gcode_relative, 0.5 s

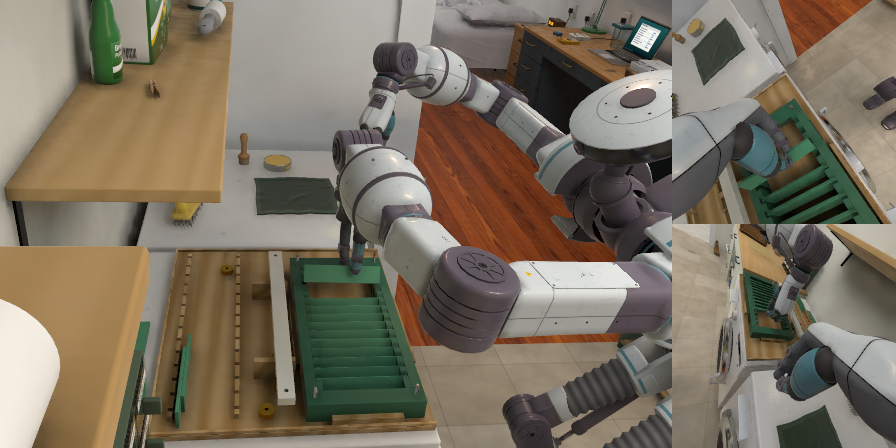R 551 -401 189, 0 0 -100, 58 82 0, 0, tips 22 51 153, 33 64 154, 9 63 154. L 635 -91 91, 3 49 -87, 1 87 49, 0, tips 22 -48 153, 29 -69 154, 5 -68 154. Base. Camera 873 1059 825, -14 -87 -48, -99 12 7

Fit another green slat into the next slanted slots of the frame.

T1 G91 G1 X0.0 Y0.0 Z0.0 A0.0 B0.0 C0.0 S0.1
T2 G91 G1 X0.6 Y3.1 Z-8.2 A2.7 B0.9 C-3.0 S0.0
T2 M100 (middle) 0.0 -0.5 1.0
